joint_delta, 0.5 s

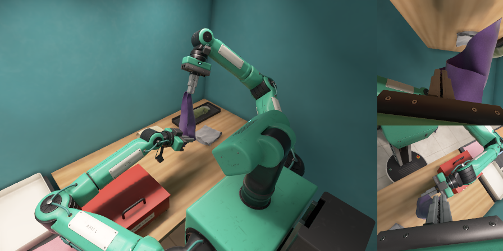R joints 111 45 -69 89 142 -105 -91, 487 -186 418, -29 53 -80, 42 82 39, 3. L joints 86 23 -81 111 -75 36 -18, 457 -166 190, -13 -89 -44, 99 -15 1, 2. Torso joints 544. Base. Camera -63 374 841, 56 -56 -61, -69 -72 3

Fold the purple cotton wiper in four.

R530537468534473538625501 L528530499525506531527501 B500500500
